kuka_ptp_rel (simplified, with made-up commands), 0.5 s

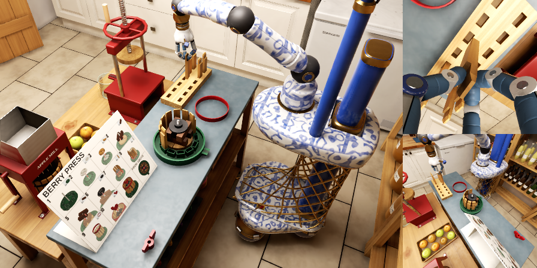R joints -28 50 -51 73 35 78 -28, 597 -6 230, -8 -2 -100, 99 10 -8, 5, tips 0 -13 146, 7 7 144, -7 7 144. Torso joints 579. Base. Camera -34 1184 1164, 28 -61 -74, -90 -43 1

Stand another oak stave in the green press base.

PTP_REL {A1 -20.92, A2 -11.33, A3 -0.49, A4 22.76, A5 -4.43, A6 -12.06, A7 -0.03}
GRIP(0.0)
